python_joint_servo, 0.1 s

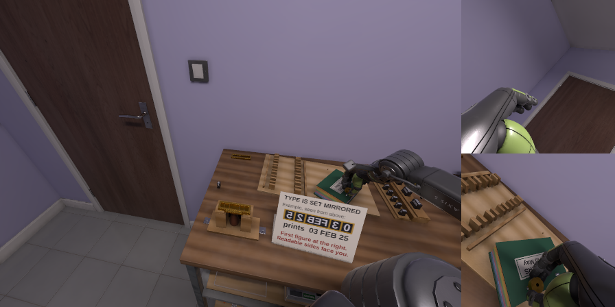R joints 105 125 -107 109 -119 56 -147, 246 -642 88, -1 0 -100, 75 -66 -1, 16, tips 15 32 124, 23 62 125, 6 64 125, -10 43 56, -22 42 51. L joints 20 37 58 140 69 -71 78, 340 377 493, 75 -65 12, -57 -73 -38, 96, tips 15 12 123, 21 -106 124, 4 -106 125, -13 -107 122, -28 -104 102. Torso joints 438. Base. Head -33 36. Camera 93 -49 573, 68 -44 -59, -54 -84 0
right.servo_j([1.832, 2.179, -1.875, 1.901, -2.082, 0.982, -2.562])
right.gripper.move(0.016)
right.move_thumb(0.015, 0.032, 0.124)
right.move_index(0.023, 0.062, 0.125)
right.move_middle(0.006, 0.064, 0.125)
right.move_ring(-0.010, 0.043, 0.056)
right.move_little(-0.022, 0.042, 0.051)
left.servo_j([0.349, 0.650, 1.010, 2.449, 1.208, -1.234, 1.362])
left.gripper.move(0.096)
left.move_thumb(0.015, 0.012, 0.123)
left.move_index(0.021, -0.106, 0.124)
left.move_middle(0.004, -0.106, 0.125)
left.move_ring(-0.013, -0.107, 0.122)
left.move_little(-0.028, -0.104, 0.102)
torso.move(0.438)
base.move(0.000, 0.000, 0.000)
head.move(-0.575, 0.628)

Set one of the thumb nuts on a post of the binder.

right.servo_j([1.830, 2.178, -1.901, 1.897, -2.097, 0.956, -2.549])
right.gripper.move(0.001)
right.move_thumb(0.015, 0.046, 0.120)
right.move_index(0.023, 0.058, 0.123)
right.move_middle(0.006, 0.055, 0.122)
right.move_little(-0.021, 0.042, 0.050)
head.move(-0.572, 0.627)
